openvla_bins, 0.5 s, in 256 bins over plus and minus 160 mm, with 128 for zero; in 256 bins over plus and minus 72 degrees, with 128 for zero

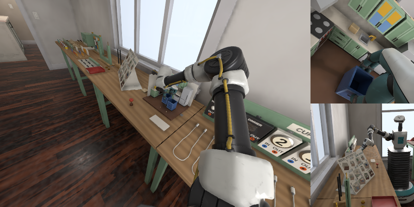R 91 -54 769, -13 78 61, 71 -36 60, 45, tips 15 16 124, 23 76 125, 7 76 125, -10 42 56, -22 41 51. Base. Head -45 30. Camera 503, 13 -79 -61

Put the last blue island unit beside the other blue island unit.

129 137 132 129 128 129 79 128 128 128 128 128 128 128 128 128 128 128 128 128 128 128 128 128 128 128 128
